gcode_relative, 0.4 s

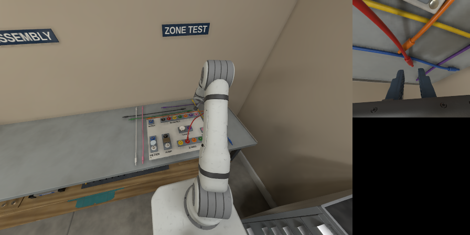R 663 -290 52, 30 -57 -77, 88 47 0, 24. Base. Head -13 46. Camera 2 133 675, 68 -16 -72, -22 -97 0

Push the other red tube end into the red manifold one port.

G91 G1 X0.3 Y-7.8 Z-24.7 A0.3 B0.2 C-0.2 S24.6
